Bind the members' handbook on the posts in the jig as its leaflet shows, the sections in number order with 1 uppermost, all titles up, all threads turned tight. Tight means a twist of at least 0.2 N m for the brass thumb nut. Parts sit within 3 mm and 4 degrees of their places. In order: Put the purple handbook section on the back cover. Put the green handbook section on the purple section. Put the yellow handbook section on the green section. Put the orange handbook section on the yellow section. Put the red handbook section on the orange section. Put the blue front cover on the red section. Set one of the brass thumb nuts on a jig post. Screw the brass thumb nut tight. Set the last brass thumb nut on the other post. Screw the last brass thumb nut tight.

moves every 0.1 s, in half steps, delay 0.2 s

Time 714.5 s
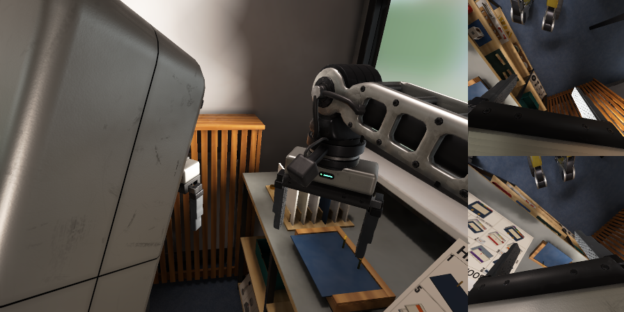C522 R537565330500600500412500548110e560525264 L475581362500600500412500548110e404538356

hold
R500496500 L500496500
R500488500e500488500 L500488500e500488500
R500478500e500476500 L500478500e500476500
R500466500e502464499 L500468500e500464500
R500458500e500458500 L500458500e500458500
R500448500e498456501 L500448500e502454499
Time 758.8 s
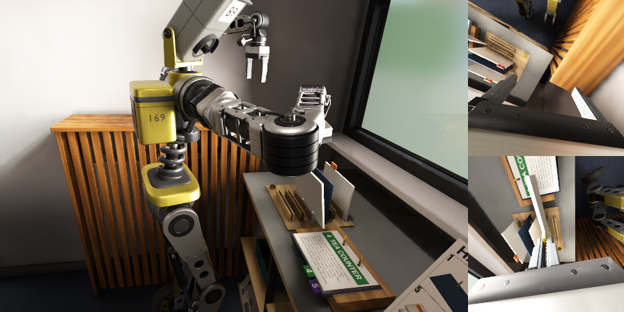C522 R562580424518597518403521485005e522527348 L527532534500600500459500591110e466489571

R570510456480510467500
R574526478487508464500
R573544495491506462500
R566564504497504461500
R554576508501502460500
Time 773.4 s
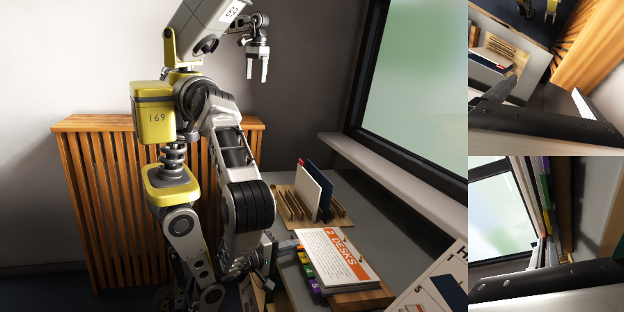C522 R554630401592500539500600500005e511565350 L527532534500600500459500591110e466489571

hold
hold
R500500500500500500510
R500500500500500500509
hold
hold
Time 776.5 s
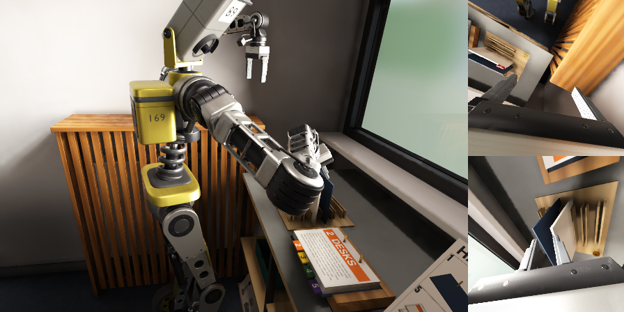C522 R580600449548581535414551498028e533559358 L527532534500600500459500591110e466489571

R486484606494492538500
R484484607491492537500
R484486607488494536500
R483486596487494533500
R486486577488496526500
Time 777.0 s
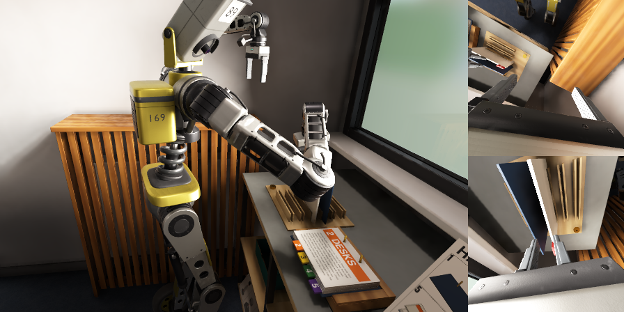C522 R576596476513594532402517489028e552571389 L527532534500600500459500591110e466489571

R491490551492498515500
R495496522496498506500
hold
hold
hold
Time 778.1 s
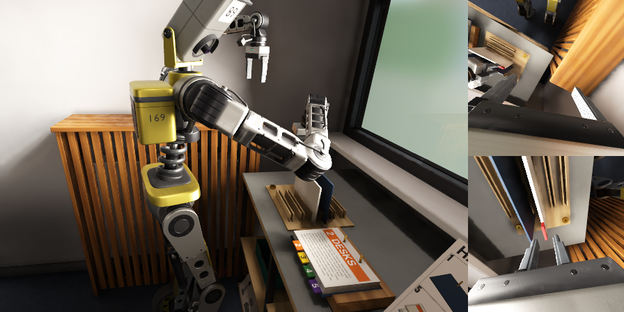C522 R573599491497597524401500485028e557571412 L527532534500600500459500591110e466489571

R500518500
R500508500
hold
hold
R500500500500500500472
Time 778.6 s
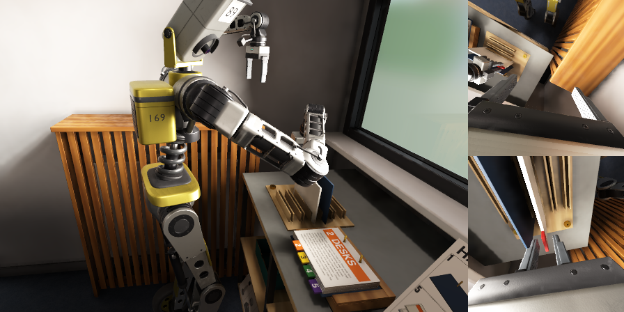C522 R573605491497597524401500485028e556573411 L527532534500600500459500591110e466489571

hold
hold
hold
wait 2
R500478500
R500454500
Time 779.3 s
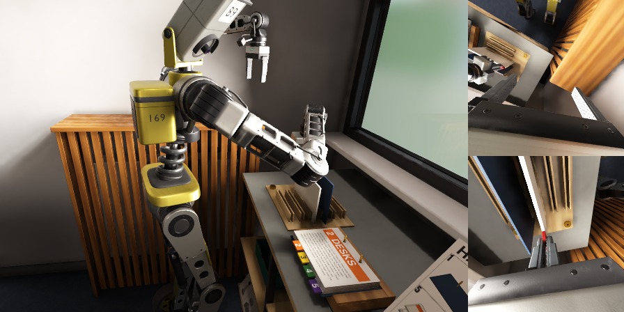C522 R573605491497597524401500485005e556573411 L527532534500600500459500591110e466489571

R500430500
R496416497500500500500e522454505
R486408480505500496500e527436472
R475410456508498489500e519438438
R464418437510496484500e505458427
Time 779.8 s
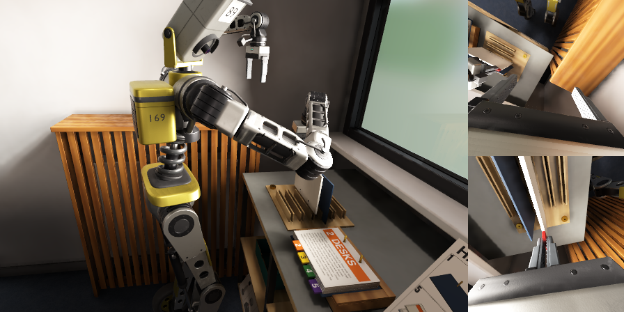C522 R573591490497597525401500486005e559567413 L527532534500600500459500591110e466489571

R460426428512494479500e495458414
R463434422510496473500e488454408
R471438414506498471500e479456404
R490446408502502466500
R514458403498504463500
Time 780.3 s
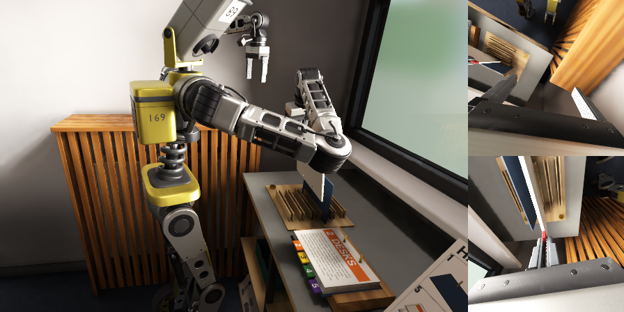C522 R565570474512593534403519484005e560554392 L527532534500600500459500591110e466489571

R541476410496506462500
R563494422496508462500
R581514442497510461500
R592536457502510462500
R587560470502510462500
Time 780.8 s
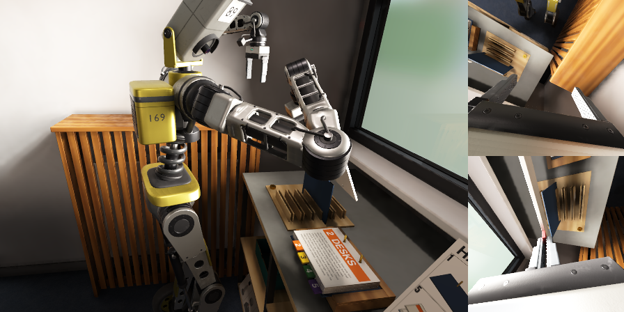C522 R571561451543584533414549487005e548546367 L527532534500600500459500591110e466489571

R575578476504510461500
R555588476504508461500
R538590469503506463500
R514586460500504467500
R493582452500504471500
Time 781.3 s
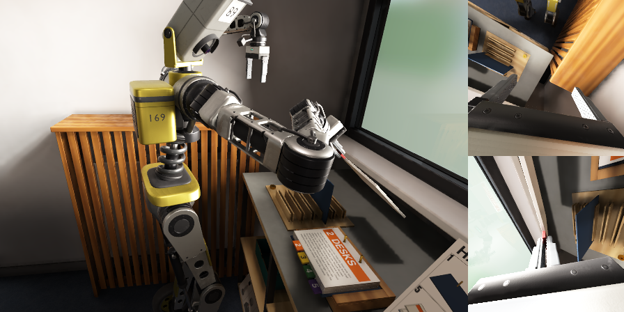C522 R592578443572562530436577495005e535546356 L527532534500600500459500591110e466489571

R472578449498502477500
R454572449496502478500
R439564449496500478500
R427556453498498477500
R419546454501496473500
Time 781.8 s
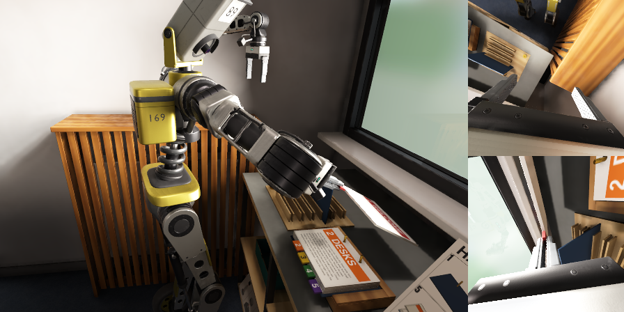C522 R587601429587540528459591496005e527546350 L527532534500600500459500591110e466489571

R414538454503494470500
R411534456504492467500
R410532459505490464500
R420530467507488468500
R438530476506490475500
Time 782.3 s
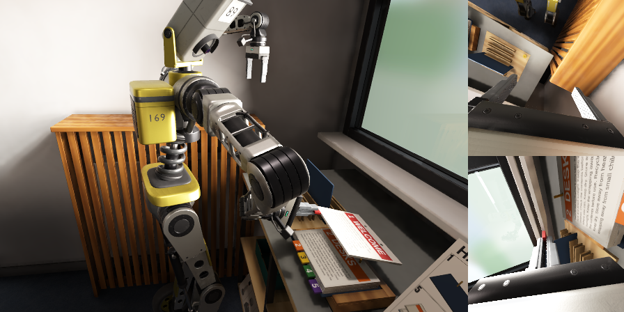C522 R564613416593516533485599497005e521553349 L527532534500600500459500591110e466489571

R465530488502494486500
R489526496
R500516500499500498500
hold
hold
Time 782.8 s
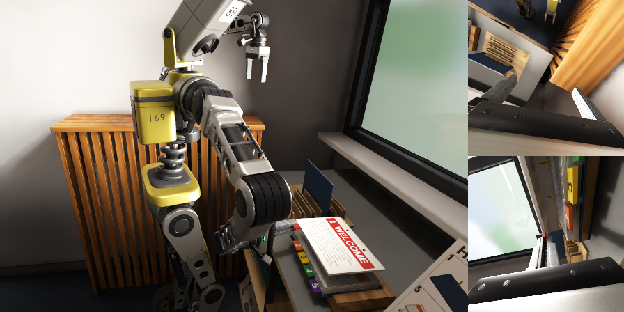C522 R553620411592500539499600500005e518561350 L527532534500600500459500591110e466489571

hold
R501502502
R499506503
R499508503
R501510502499502498500
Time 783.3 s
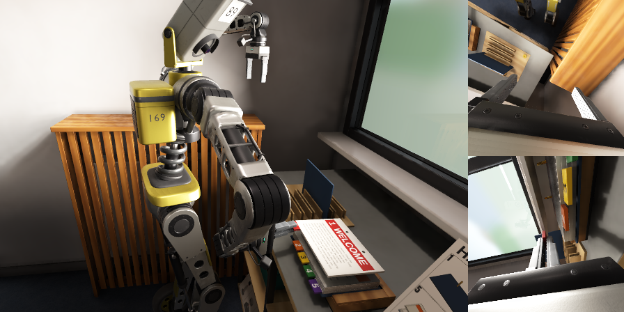C522 R553621412592500539500600500005e518562351 L527532534500600500459500591110e466489571

R500512500
R500516500499500498500
R500524500
R500528500
R500522500
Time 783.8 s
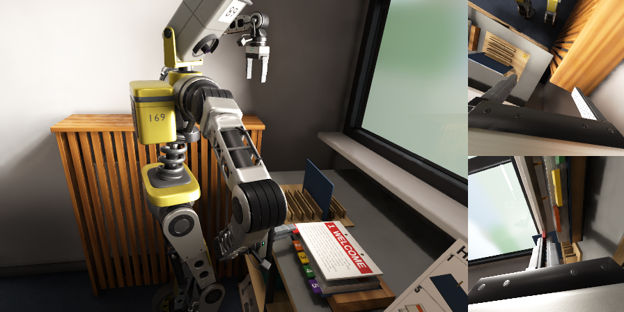C522 R553626412592500539500600500005e516567352 L527532534500600500459500591110e466489571

R500514500
R500506500
hold
hold
R500500500500500500510
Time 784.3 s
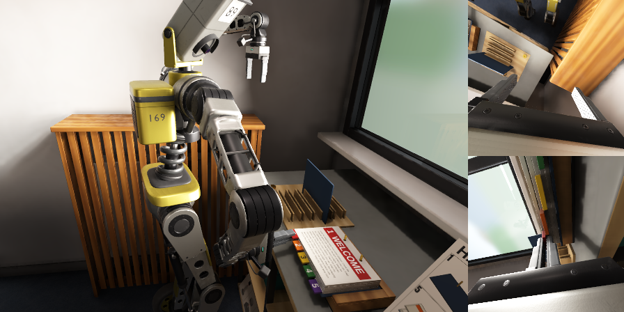C522 R553629412592500539500600500005e516569353 L527532534500600500459500591110e466489571

R500500500500500500509
hold
hold
R495500498
R486500498
R474500497
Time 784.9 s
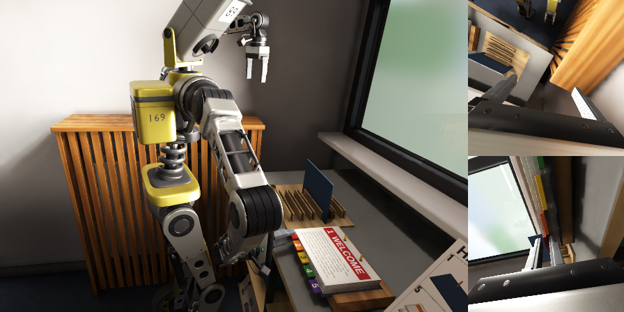C522 R553629412592499539501600500014e516569353 L527532534500600500459500591110e466489571

R467500496
R471490496499500507514
R482470500499502516500
R503456505496504524500
R521454512493504532500
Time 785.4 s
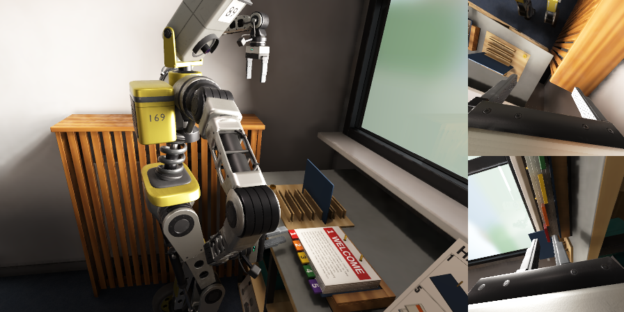C522 R546626411592505538495600500028e515566351 L527532534500600500459500591110e466489571

R544458519493504537500
R562470524491504537500
R574480529491504537500
R577488532494504538500
R573494532496502537500
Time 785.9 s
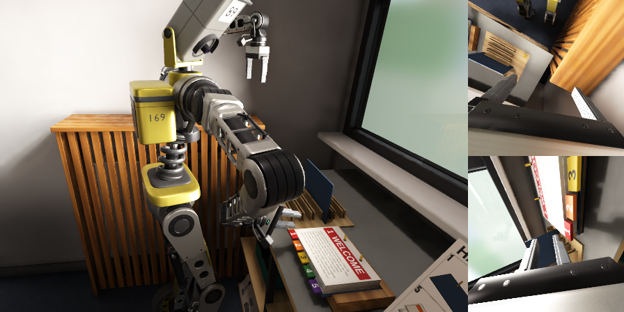C522 R557618415588534533466594493028e521549348 L527532534500600500459500591110e466489571

R561498531497500537500
R545498534499502536500
R531496538499502536500
R519490546501500535500
R512486554503502534500
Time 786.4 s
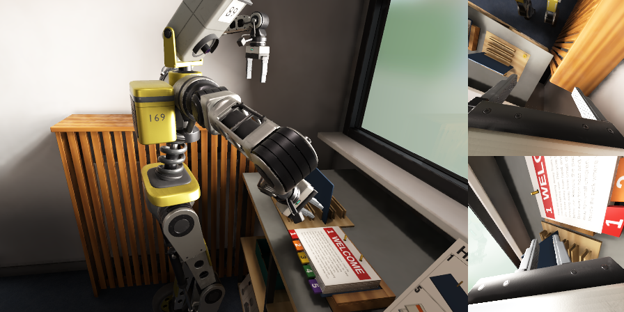C522 R573616426570565530435575491028e526542349 L527532534500600500459500591110e466489571

R506478559501502535500
R502470565500500538500
R503462572498500538500
R510454577496498539500e566554564
R517450578497496541500e574544582
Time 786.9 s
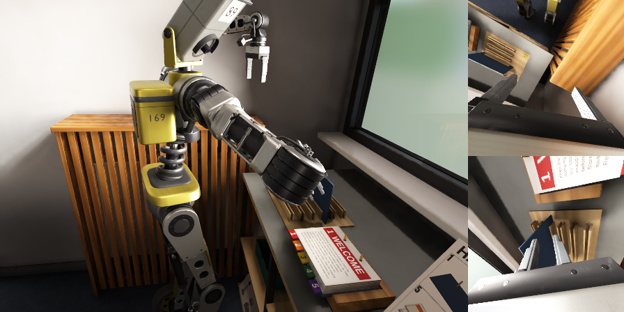C522 R576609442546584530414550492028e533554356 L527532534500600500459500591110e466489571

R524450579497496541500
R528458578496496539500
R530470574494496538500
R528482564495498536500
R526492554496498529500
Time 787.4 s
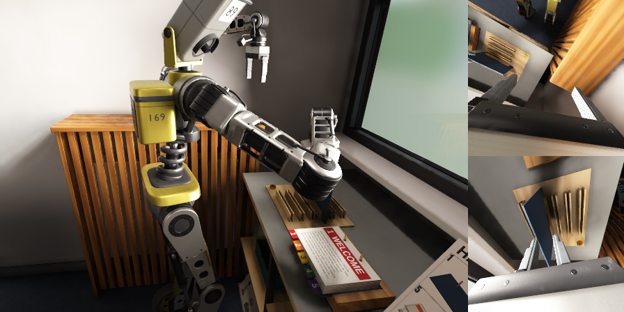C522 R582598461515595528403519488028e549562376 L527532534500600500459500591110e466489571

R519496535496498520500
R509498515
R504500503
hold
hold
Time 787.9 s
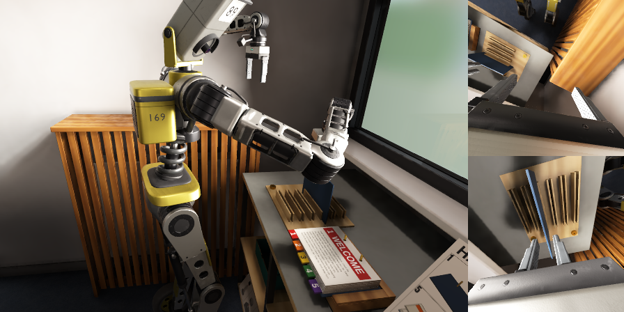C522 R586596471496597524401499485028e558562396 L527532534500600500459500591110e466489571

R500522500
R500540500
R499548498
R500542500
R500530500
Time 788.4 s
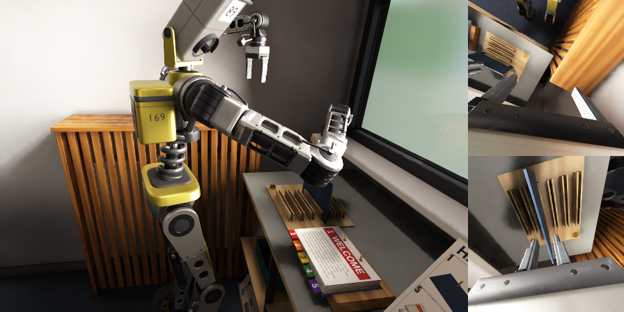C522 R586601471496597524401500485028e557564395 L527532534500600500459500591110e466489571

R500518500
hold
R500502500
R500500500500500500472
hold
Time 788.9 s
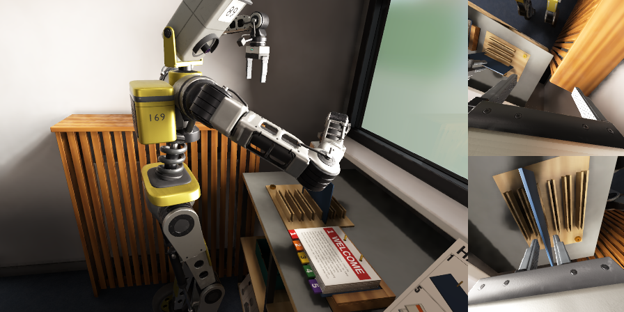C522 R586607471496597524401500485028e556567395 L527532534500600500459500591110e466489571

hold
hold
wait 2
R500478500
R500454500
R500430500
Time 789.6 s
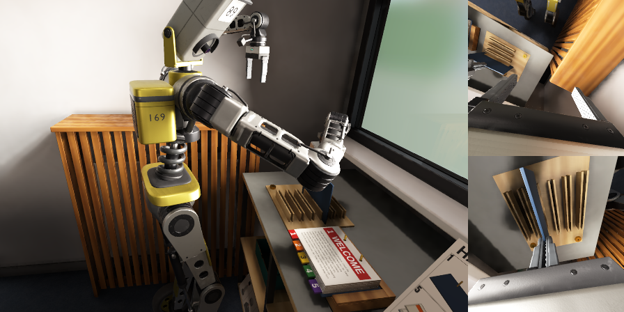C522 R586607471496597524401500486003e556567395 L527532534500600500459500591110e466489571

R500422500501500497500
R499434498502502490500
R498454496502502481500
R498478492502504471500
R497496488503504463500
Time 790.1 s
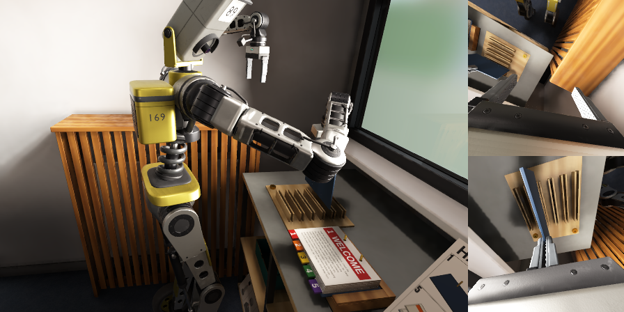C522 R586589471504597525401508486003e558560394 L527532534500600500459500591110e466489571

R492516484503504463500
R491526480503504463500
R487536473504504463500
R486542467504504463500
R485546458504504463500
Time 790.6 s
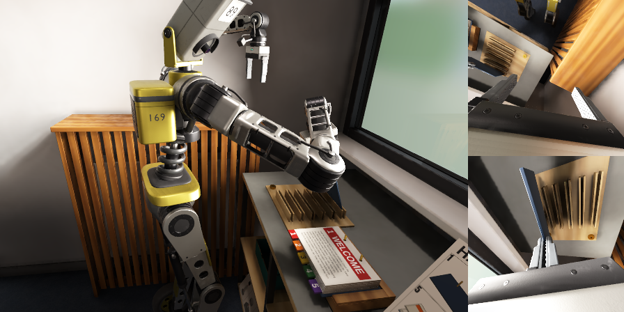C522 R585592467534590527408538491003e554562385 L527532534500600500459500591110e466489571

R483546450504504461500
R483544441502504462500
R485542434502504462500
R487538425500504462500
R487534416499504461500
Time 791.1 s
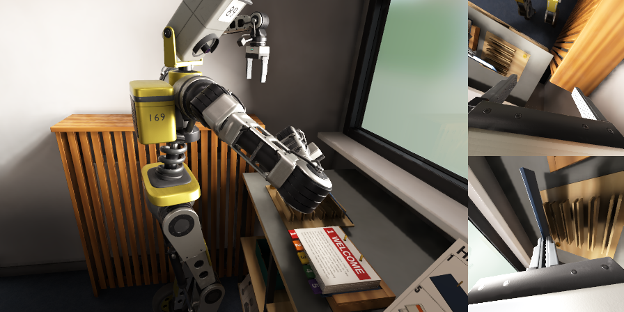C522 R580605452567569528429571496003e538563364 L527532534500600500459500591110e466489571

R483528407497504461500
R476522398496502462500
R473516396496500462500
R471512396498498463500
R467510398502496462500
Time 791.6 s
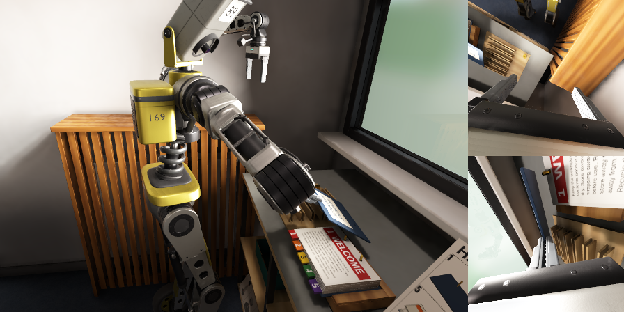C522 R574613426587542525457590496003e526552351 L527532534500600500459500591110e466489571

R464510400504492461500
R458510402505490464500
R457510408507488468500
R462512423507486472500
R470516441505488478500
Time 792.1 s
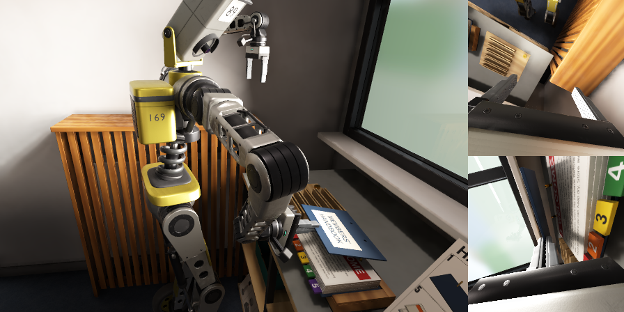C522 R565616402594514532486599497003e522546348 L527532534500600500459500591110e466489571

R485520467502494486500
R495524489
R500516500
hold
hold
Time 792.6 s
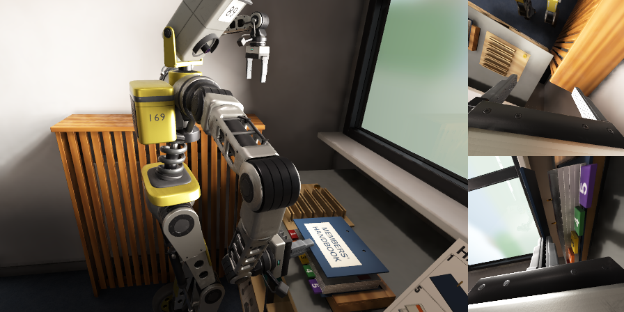C522 R560621391592500539500600500003e520553348 L527532534500600500459500591110e466489571

R501504502
R500510504
R497508504501500502500
R498504501501500506500
R500504500500500509500
R500506500497500508500
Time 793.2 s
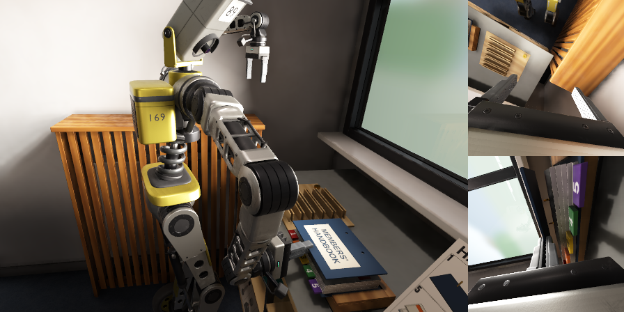C522 R559623392592501539498600500003e519553349 L527532534500600500459500591110e466489571

R500508500497500508500
R500508500499500507500
R500504500500500504500
R500502500
hold
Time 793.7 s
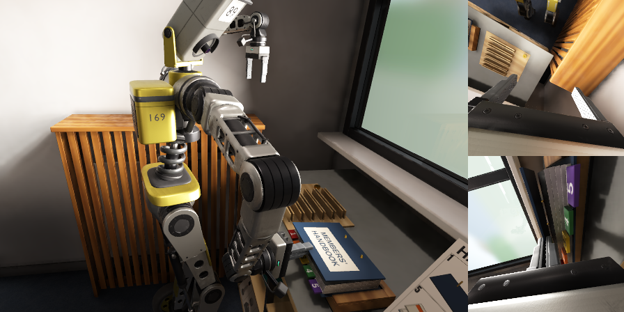C522 R560624392592508539492600499003e520552348 L527532534500600500459500591110e466489571

hold
R500500500500500500510
R500500500500500500509
R498500501
R490498498
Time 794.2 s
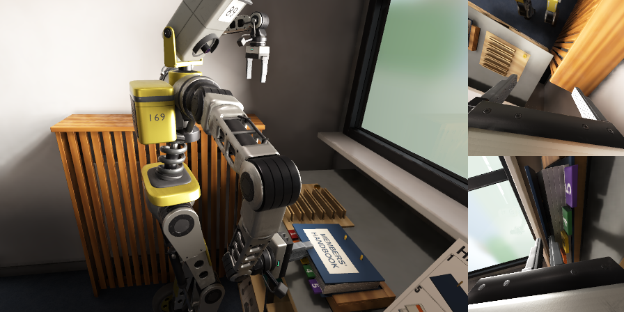C522 R560625392592509539490600498012e520551348 L527532534500600500459500591110e466489571

R483500497
R488508497
R493514499
R484510499
R470500497
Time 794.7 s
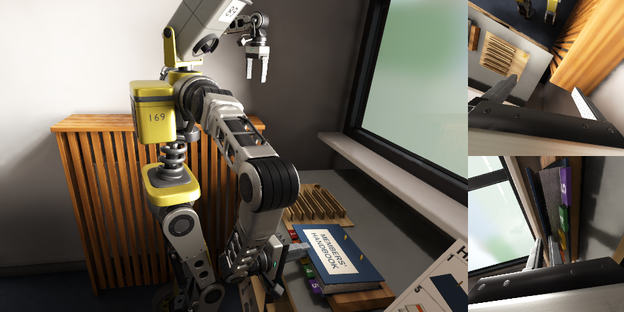C522 R557626391592509539491600498012e519552348 L527532534500600500459500591110e466489571

R455492494
R447488496498500501533
R453492518493498508500
R462500547484494514500
R474510576478492519500e511498504
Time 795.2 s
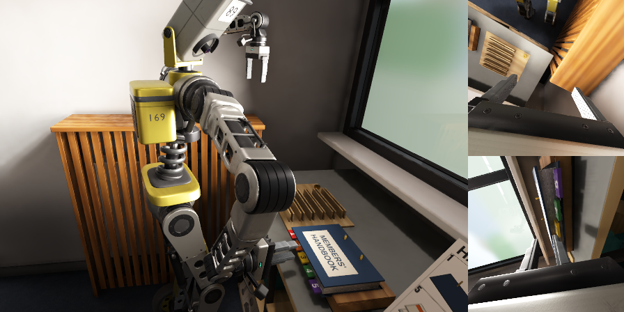C522 R547625391592511539489599497042e518553348 L527532534500600500459500591110e466489571

R485518600475492523500
R496522613474490525500
R500522613473488526500
R505522610473486526500
R510522610475484527500
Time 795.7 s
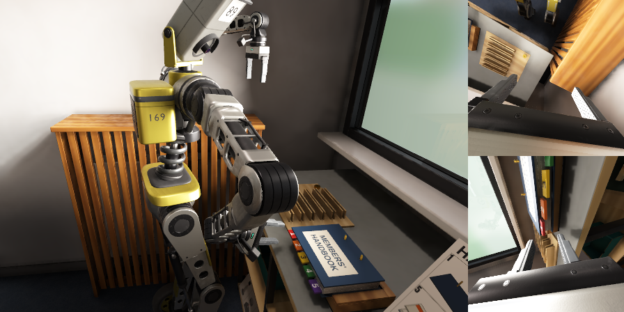C522 R542628415584537540471593475045e519555349 L527532534500600500459500591110e466489571

R512522609475484527500
R512522605475482527500
R510520601478482528500
R510516597478482528500
R508510591478482528500e553550575
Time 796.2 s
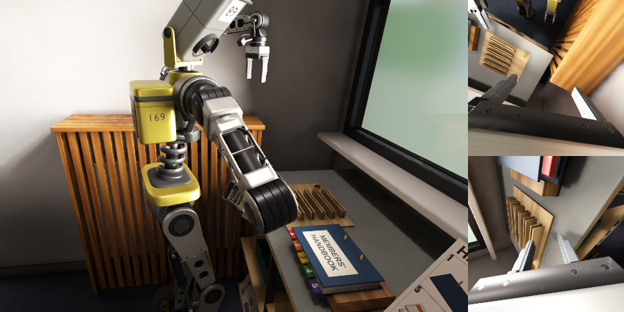C522 R545634444566564539456575450045e523568356 L527532534500600500459500591110e466489571

R505504590478482528500
R502500590475482527500
R502496588475482527500
R502492590475482527500
R501492592475482527500
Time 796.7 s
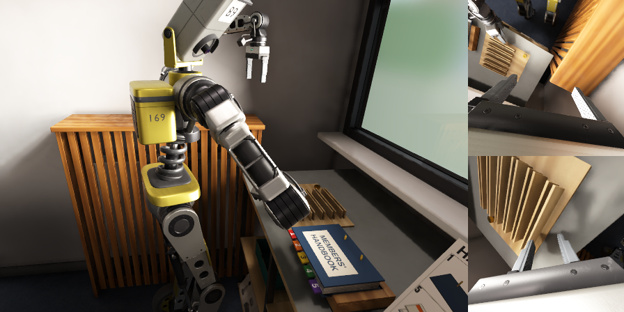C522 R547635471539587530451548427045e539583383 L527532534500600500459500591110e466489571

R503492591475484527500
R504494589475484527500
R509496584476484524500
R512498576476486524500
R513500560479488521500
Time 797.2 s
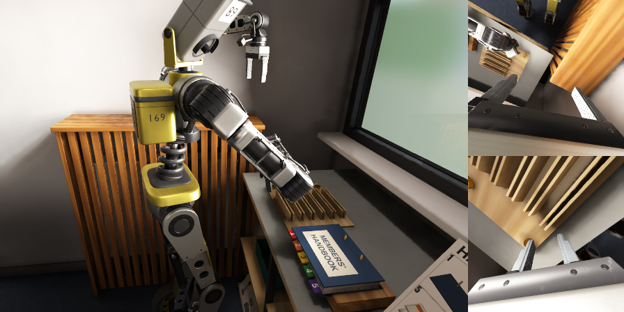C522 R548634493515598515455520413045e547585410 L527532534500600500459500591110e466489571

R512500545484490517500
R509500524491494509500
hold
hold
hold
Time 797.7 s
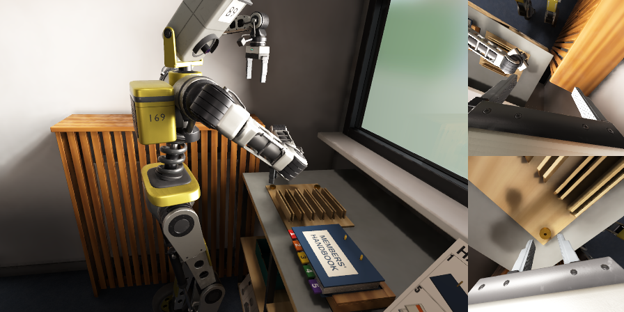C522 R551634505500600500462500408045e548580433 L527532534500600500459500591110e466489571

R502520499500490500500
R502538499500478500500
R501542497500468500500
R499536498500464500500
R500526500500464500500
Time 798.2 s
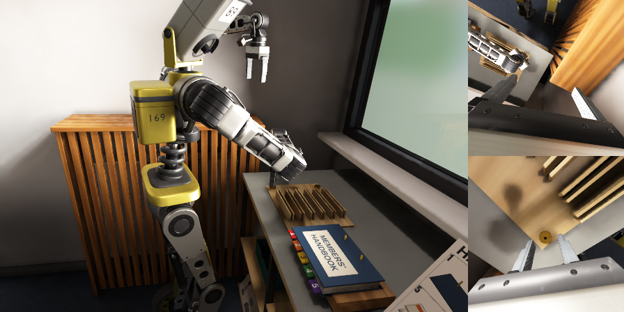C522 R551639505500600500472500404045e548581433 L527532534500600500459500591110e466489571

R498516501500466500500
R500506500500478500500
R500502500
hold
R500500500500500500460
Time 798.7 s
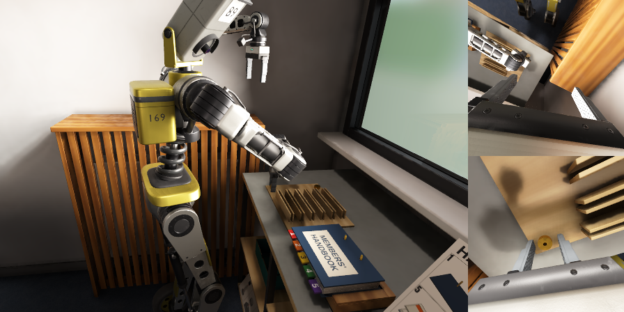C522 R551644505500600500499500400045e548581433 L527532534500600500459500591110e466489571

R500500500500500500460
R500500500500500500466
hold
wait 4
R500480500
R501460497
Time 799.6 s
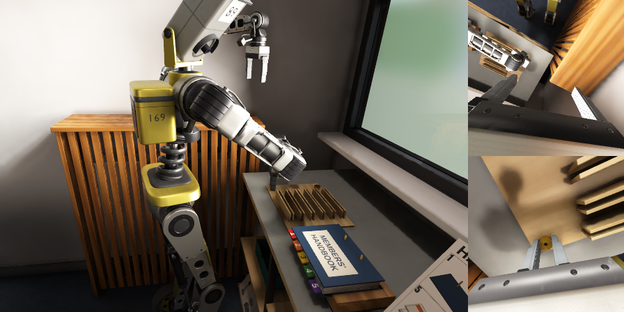C522 R551644505500600500499500400023e548581433 L527532534500600500459500591110e466489571

R508450479
R516450455500502500500
R526452433500504500500
R531456419500506500500
R534464413500506500500
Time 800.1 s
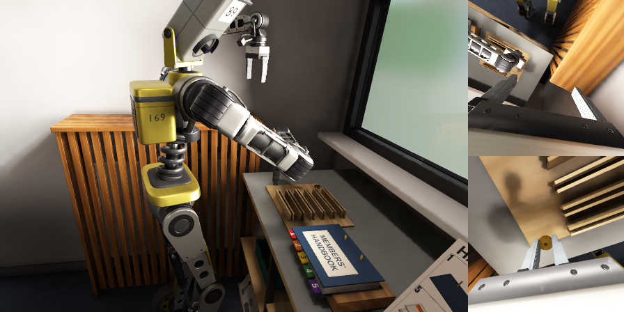C522 R554632496500600500497500400023e553577424 L527532534500600500459500591110e466489571

R538470407497506499500
R541476403497508499500
R544480400498510501500
R543482398498512501500
R543484398497514499500
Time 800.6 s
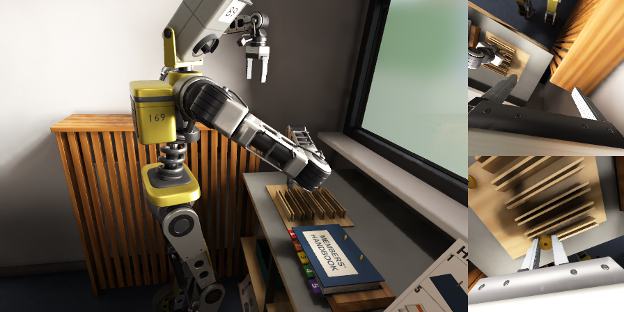C522 R563624474501600500491500400023e555573405 L527532534500600500459500591110e466489571

R541486399497514499500
R540488397498514501500
R539488395498514501500
R539488395497514499500
R536490394497514499500
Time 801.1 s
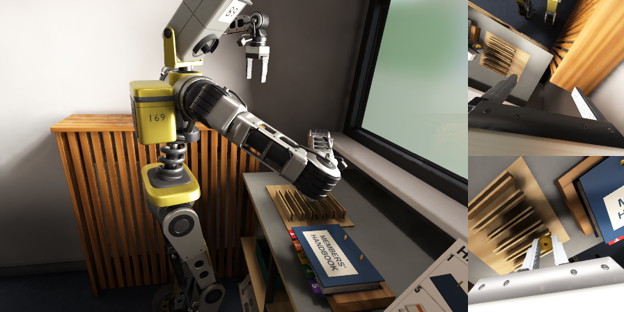C522 R575620446501600498479498402023e551565381 L527532534500600500459500591110e466489571

R534490393498514501500
R534490393498514501500
R534492393500516500500
R530492395500514500500
R527494397500512500500
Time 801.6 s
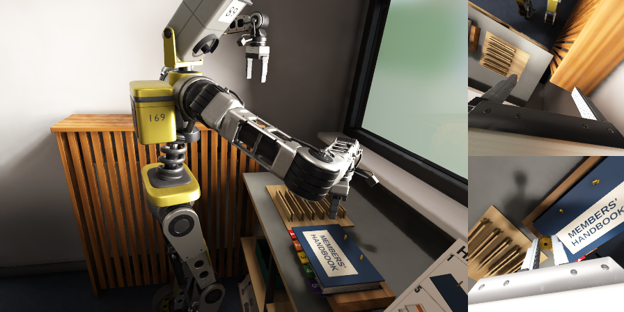C522 R584618418500600497466497406023e542555364 L527532534500600500459500591110e466489571

R526496404502510499500
R523498412504510500500
R518498425504508498500
R514498440502506499500
R509500467
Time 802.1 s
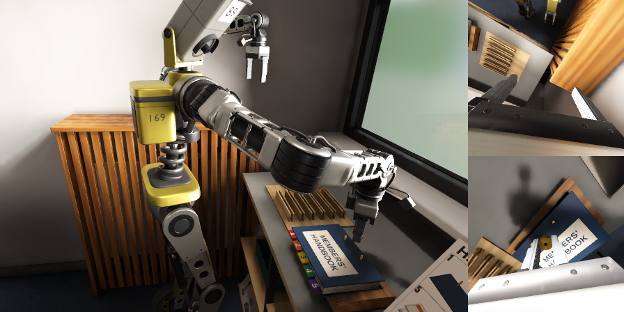C522 R591617392500600499456499410023e534545354 L527532534500600500459500591110e466489571

hold
hold
hold
hold
R500512500500488500500
